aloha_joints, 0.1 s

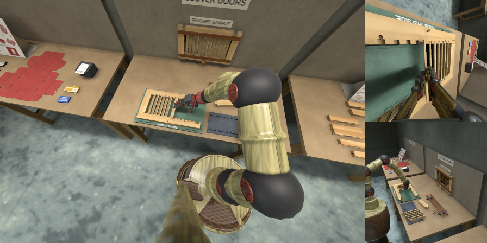R joints -17 3 58 90 80 43 -51, 491 335 66, 5 71 -70, 0 70 71, 5. Torso joints 267. Base. Head 11 66. Camera 36 205 846, 40 7 -91, 19 -98 0
[-0.296, 0.054, 1.013, 1.571, 1.403, 0.746, -0.897, 0.04, 0.267, 0.000, 0.000, 0.000, 0.187, 1.150]

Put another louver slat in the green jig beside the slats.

[-0.309, 0.061, 1.024, 1.561, 1.423, 0.738, -0.908, 0.00, 0.267, 0.000, 0.000, 0.000, 0.187, 1.150]
